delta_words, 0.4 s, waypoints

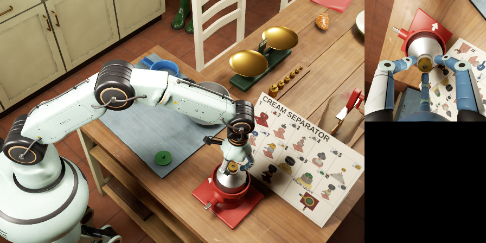R 161 1092 678, 1 100 0, 68 -1 73, 43, tips 0 -29 147, 26 15 146, -26 15 146. Base. Camera 1303, 0 78 62, 100 0 0

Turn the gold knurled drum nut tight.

R right 0 tipnear 1 ccw 52 close 10t500505500i493496500m507496500 B500500500
